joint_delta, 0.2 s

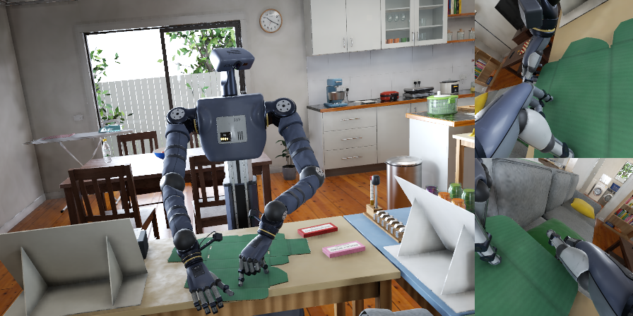R joints 48 4 -44 31 55 -29 -10, 705 -59 -22, 5 23 -97, 94 31 12, 0, tips 65 96 80, 24 81 105, 5 84 111, -13 78 106, -32 68 91. L joints 40 16 -48 66 52 -52 -23, 610 55 14, 1 0 -100, -64 77 -1, 66, tips 14 10 123, 14 -97 126, 6 -44 65, -9 -41 58, -21 -41 53. Torso joints 750. Base. Camera 1758 112 659, -98 -6 -21, -4 99 -9

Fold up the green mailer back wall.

R484508497523484503519500t500500499i500500500m500500500r500500500l500500500 L496496498480506509486485t501487503i501506501m500499498r499499499l500499499 B500500500
